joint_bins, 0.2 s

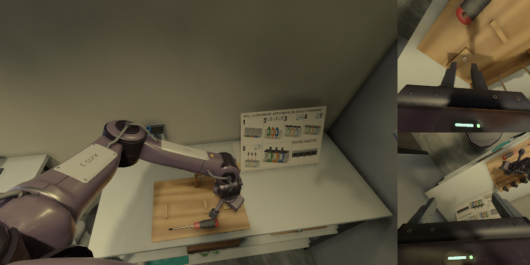R joints -7 146 27 105 -83 56 126, 413 -304 598, 0 0 -100, 0 100 0, 110. L joints 67 12 -108 80 -54 -26 127, 448 -12 81, 18 -8 -98, 45 89 1, 28. Torso joints 923. Base. Head 16 47. Camera 133 19 813, 65 19 -73, 28 -96 0

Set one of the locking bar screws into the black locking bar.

128 128 128 128 128 128 128 255 125 125 127 122 131 128 125 65 128 128 128 128 128 128
